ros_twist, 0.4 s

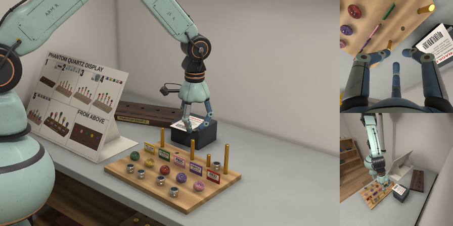R 444 -270 122, 0 0 -100, 98 19 0, 32, tips 0 -24 146, 21 12 146, -21 12 146. Base. Camera -584 -999 683, 72 58 -38, 63 -78 1

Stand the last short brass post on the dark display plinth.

twist: {linear: {x: -0.049, y: -0.169, z: -0.043}, angular: {x: 0.00, y: 0.01, z: -0.04}}
gripper: {position: 0.032}
thumb: {thumb_x: 0.000, thumb_y: 0.000, thumb_z: 0.000}
index: {index_x: 0.000, index_y: 0.000, index_z: 0.000}
middle: {middle_x: 0.000, middle_y: 0.000, middle_z: 0.000}
cmd_vel: {linear: {x: 0.000, y: 0.000}, angular: {z: 0.000}}
